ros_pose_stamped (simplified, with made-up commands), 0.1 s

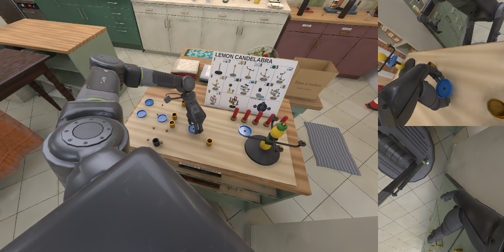R 38 -295 735, -86 -17 -48, 50 -10 -86, 96, tips 15 -12 123, 24 105 124, 6 106 125, -10 40 66, -21 39 60. L 369 333 868, 1 0 -100, 26 97 0, 49, tips 15 -14 124, 24 -78 126, 6 -77 125, -10 -41 56, -22 -42 51. Base. Head 44 53. Camera 44 53 1455, 43 42 -80, 69 -72 0
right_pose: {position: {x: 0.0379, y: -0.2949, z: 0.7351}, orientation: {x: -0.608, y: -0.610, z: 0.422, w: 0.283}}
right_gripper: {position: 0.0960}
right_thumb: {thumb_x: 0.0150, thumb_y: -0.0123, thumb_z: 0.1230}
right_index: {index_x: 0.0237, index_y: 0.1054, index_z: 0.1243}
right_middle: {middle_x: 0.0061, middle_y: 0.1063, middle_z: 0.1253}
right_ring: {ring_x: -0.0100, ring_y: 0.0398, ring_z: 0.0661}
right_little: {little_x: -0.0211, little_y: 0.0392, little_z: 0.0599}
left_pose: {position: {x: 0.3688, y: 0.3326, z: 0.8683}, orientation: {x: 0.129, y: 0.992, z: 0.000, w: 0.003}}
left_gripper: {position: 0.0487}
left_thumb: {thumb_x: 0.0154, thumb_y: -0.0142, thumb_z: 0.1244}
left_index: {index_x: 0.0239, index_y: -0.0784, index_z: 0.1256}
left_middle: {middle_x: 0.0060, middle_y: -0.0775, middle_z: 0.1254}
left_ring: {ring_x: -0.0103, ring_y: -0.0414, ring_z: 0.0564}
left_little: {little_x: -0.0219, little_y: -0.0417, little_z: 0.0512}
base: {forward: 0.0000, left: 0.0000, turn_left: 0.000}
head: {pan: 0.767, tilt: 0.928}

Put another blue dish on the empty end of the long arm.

right_pose: {position: {x: 0.0379, y: -0.2950, z: 0.7351}, orientation: {x: -0.608, y: -0.610, z: 0.422, w: 0.283}}
right_thumb: {thumb_x: 0.0149, thumb_y: -0.0120, thumb_z: 0.1231}
right_index: {index_x: 0.0231, index_y: 0.1056, index_z: 0.1243}
right_middle: {middle_x: 0.0059, middle_y: 0.1063, middle_z: 0.1253}
right_ring: {ring_x: -0.0100, ring_y: 0.0398, ring_z: 0.0659}
right_little: {little_x: -0.0216, little_y: 0.0393, little_z: 0.0605}
left_pose: {position: {x: 0.3698, y: 0.3312, z: 0.9139}, orientation: {x: 0.116, y: 0.993, z: 0.000, w: 0.003}}
left_gripper: {position: 0.0334}
left_thumb: {thumb_x: 0.0165, thumb_y: -0.0340, thumb_z: 0.1214}
left_index: {index_x: 0.0225, index_y: -0.0681, index_z: 0.1244}
left_middle: {middle_x: 0.0061, middle_y: -0.0683, middle_z: 0.1232}
left_ring: {ring_x: -0.0104, ring_y: -0.0424, ring_z: 0.0559}
left_little: {little_x: -0.0213, little_y: -0.0410, little_z: 0.0518}
